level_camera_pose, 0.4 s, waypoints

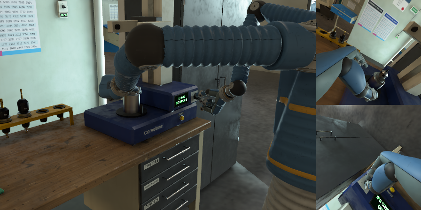R 243 484 1664, -75 0 66, 29 90 32, 0, tips 24 59 197, 30 90 200, 11 72 101, -19 69 90. L -157 369 1385, 33 46 82, 93 -3 -36, 74, tips 26 -6 198, 26 -143 200, 11 -70 119, -19 -64 107. Camera 636, 0 31 95, 100 -1 0
R561621666425500566529590532000t500500500i500500500m500500500r500500500 L461592596533546582593497464074t500500500i500500500m500500500r500500500

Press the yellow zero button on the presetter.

R564621662424501565530590533002t500496500i499504500
